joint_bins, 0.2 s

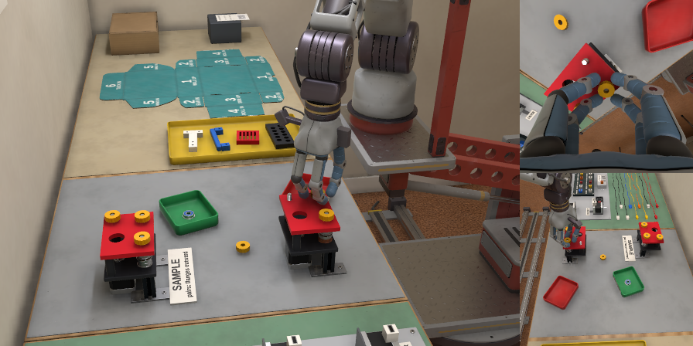R joints -59 27 102 0 51 -168, 587 464 921, 0 -1 -100, -68 -73 1, 14, tips 19 -15 147, 18 15 147, -18 14 146, -18 -13 147. Torso joints 342. Camera 839 1392 1502, -14 -86 -50, -99 16 0

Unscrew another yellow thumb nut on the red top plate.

128 128 128 128 128 144 30 128 129 128 128 128 128 128 128 128 128 128 128 128
